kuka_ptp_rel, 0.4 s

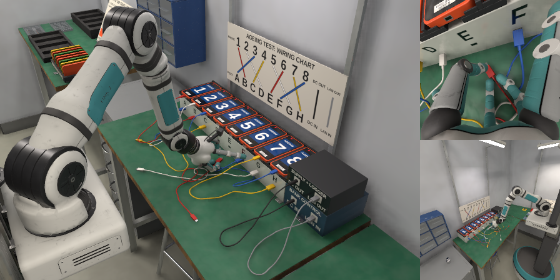R joints -33 54 110 -149 31 -22, 622 284 25, 70 13 -70, -64 -31 -70, 24, tips 0 -20 146, 113 -37 129, 13 17 146, -12 15 146, -110 -36 132. Torso joints 737. Base. Camera 34 -646 861, 43 71 -57, 85 -52 -1

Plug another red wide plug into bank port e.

PTP_REL {A1 0.01, A2 0.62, A3 -0.43, A4 -0.17, A5 0.15, A6 0.19}
GRIP(14.2)
SET_thumb({thumb_x 0.0, thumb_y 5.8, thumb_z -2.3})
SET_index({index_x -8.7, index_y 2.5, index_z 8.0})
SET_middle({middle_x -3.3, middle_y -4.6, middle_z -2.4})
SET_ring({ring_x 2.7, ring_y -2.8, ring_z -1.6})
SET_little({little_x 9.0, little_y 2.9, little_z 7.8})
